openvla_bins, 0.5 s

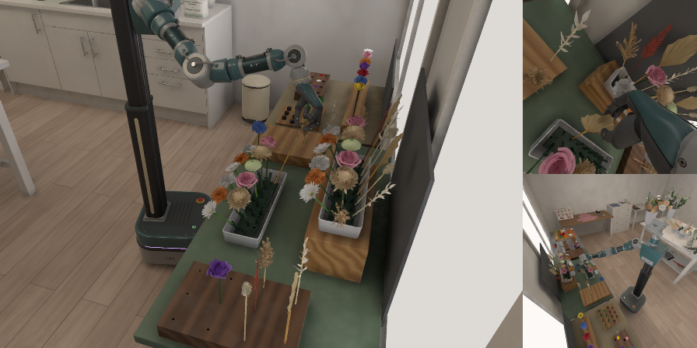R 135 -161 1314, -36 88 32, 92 39 -5, 17, tips 15 31 124, 24 64 125, 6 63 125, -10 40 65, -21 38 59. Base. Camera 893, 3 -81 -59

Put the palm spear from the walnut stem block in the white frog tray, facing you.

143 88 106 137 137 120 46 128 128 128 128 128 128 128 128 128 128 128 129 128 128 129 128 128 128
